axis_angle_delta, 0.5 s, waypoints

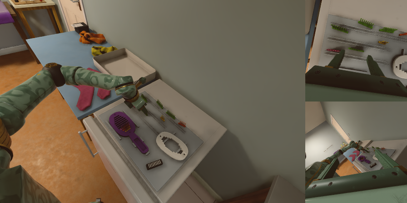R 384 -195 335, 31 95 -5, 87 -30 -39, 110. L 541 341 64, 42 7 -91, 14 -99 -1, 67. Camera 300 -51 613, 42 53 -74, 84 -54 10

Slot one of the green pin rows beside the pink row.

right position: 0.0 0.1 0.0
left position: 1.6 0.1 -3.6; rotation: -0.67 0.08 -0.74 0.8
